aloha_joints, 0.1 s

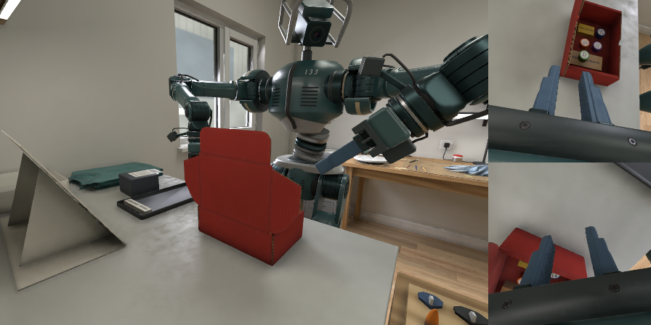R joints 92 37 -109 104 -93 72 -65, 439 -148 919, 0 0 -100, -75 -67 0, 38. L joints 92 60 -100 76 144 -73 -84, 513 266 1045, 0 -77 -64, -100 -2 2, 24. Torso joints 440. Base. Camera 894 382 1127, -77 -60 -22, -62 79 2
[1.606, 1.049, -1.747, 1.333, 2.505, -1.268, -1.471, 0.22, 1.613, 0.653, -1.910, 1.817, -1.618, 1.255, -1.133, 0.34, 0.440, 0.000, 0.000, 0.000]

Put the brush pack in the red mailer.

[1.606, 1.048, -1.747, 1.331, 2.505, -1.268, -1.471, 0.22, 1.600, 0.775, -1.910, 1.730, -1.604, 1.250, -1.098, 0.34, 0.440, 0.000, 0.000, 0.000]
